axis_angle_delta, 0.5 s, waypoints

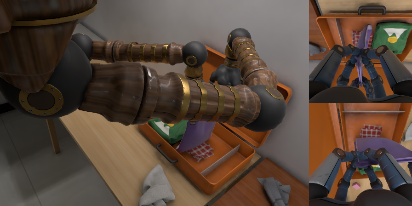R 770 -381 242, -9 -3 -100, -43 90 1, 8, tips 0 -13 177, 10 -3 173, -4 14 176, -14 -1 176. L 611 -324 244, 15 -11 -98, -42 89 -16, 3, tips 0 10 175, 15 0 177, 6 -12 175, -12 0 175. Base. Camera -97 -526 850, 70 37 -61, 52 -85 8

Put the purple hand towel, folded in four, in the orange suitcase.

right position: -2.7 -8.0 -8.5; rotation: -0.94 0.34 0.09 8.8; gripper: 0.0; thumb: 0.0 1.8 -1.2; index: -1.9 0.3 -1.4; middle: 0.3 -2.8 -2.0; ring: 2.8 0.0 -2.0
left position: -3.0 -8.0 -8.9; rotation: -0.95 0.32 -0.08 8.8; gripper: 0.0; thumb: 0.0 -1.3 -0.9; index: -2.8 0.0 -1.9; middle: -0.6 2.5 -1.8; ring: 2.4 0.0 -1.8
base: 0.0 0.0 0.0
